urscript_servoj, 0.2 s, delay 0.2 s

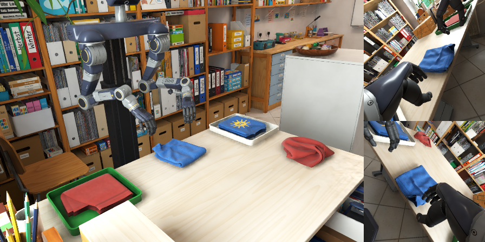R joints -7 -22 -10 125 2 -65 -10, 345 -97 119, 0 0 -100, 92 40 0, 40, tips 15 19 124, 21 74 125, 4 74 125, -13 74 122, -28 77 109. L joints 10 -22 10 115 51 -69 -70, 362 163 102, 19 -16 -97, -72 65 -25, 39, tips 15 -20 124, 21 -74 126, 4 -74 126, -13 -75 122, -28 -76 109. Torso joints 632. Base. Camera 1460 -842 717, -69 61 -38, 68 73 -5
servoj([-0.1150, -0.3890, -0.1707, 2.1793, 0.0331, -1.1429, -0.1697]) # right
rq_move(150) # right
set_thumb([0.015, 0.019, 0.124]) # right
set_index([0.021, 0.074, 0.125]) # right
set_middle([0.004, 0.074, 0.125]) # right
set_ring([-0.013, 0.074, 0.122]) # right
set_little([-0.028, 0.077, 0.109]) # right
servoj([0.1756, -0.3902, 0.1761, 2.0051, 0.8901, -1.2026, -1.2137]) # left
rq_move(150) # left
set_thumb([0.015, -0.020, 0.124]) # left
set_index([0.021, -0.074, 0.126]) # left
set_middle([0.004, -0.074, 0.126]) # left
set_ring([-0.013, -0.075, 0.122]) # left
set_little([-0.028, -0.076, 0.109]) # left
set_torso([0.632])
set_base([0.000, 0.000, 0.0000])

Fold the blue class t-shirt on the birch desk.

rq_move(149) # right
set_ring([-0.013, 0.075, 0.122]) # right
rq_move(149) # left
set_index([0.021, -0.074, 0.125]) # left
set_middle([0.004, -0.074, 0.125]) # left
set_base([-0.015, 0.000, 0.0001])
